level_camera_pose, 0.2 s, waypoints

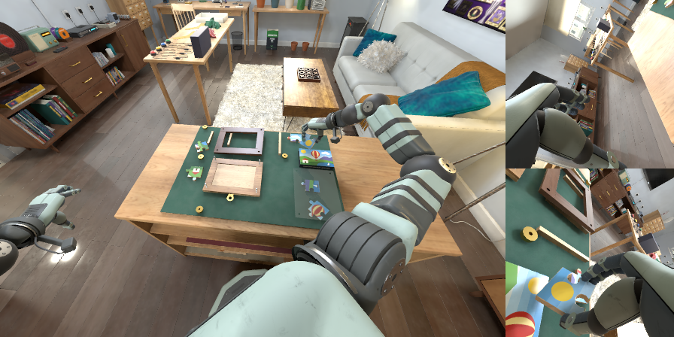R 253 502 560, 2 99 16, -79 -8 61, 48, tips 13 7 105, 20 66 105, 5 71 106, -8 35 47. L -500 438 199, -28 90 34, 15 39 -91, 81, tips 13 10 103, 18 -89 104, 3 -89 105, -11 -90 102. Base. Head -34 52. Camera 599, 0 79 61, 100 0 0
R563626390502599516421492561048t500500500i500500500m500500500r500500500 L375609300472590534515539409081t500500500i500500500m500500500r500500500 B500500500 E500500

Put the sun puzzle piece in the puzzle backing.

R552624383502597525416488553033t499508500i500498500m500492499 L375610300
